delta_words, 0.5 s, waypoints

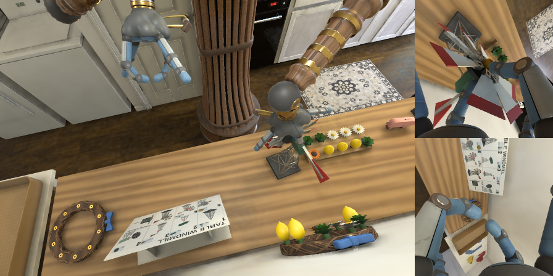R -200 404 404, -6 76 -64, -60 -54 -59, 17, tips 0 -19 163, 146 0 158, 0 18 163, -146 0 157. L 270 680 368, 36 93 12, -34 1 94, 34, tips 0 26 179, 145 0 158, 0 -27 179, -146 0 157. Base. Camera 1754, -8 88 46, 100 9 0

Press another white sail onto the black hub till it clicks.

R right 0 tipaway 0 open 2t500500500i500500500m500500499r500500500 L right 1 tipaway 0 close 34t500467484i493500505m500541476r505500505 B500500500
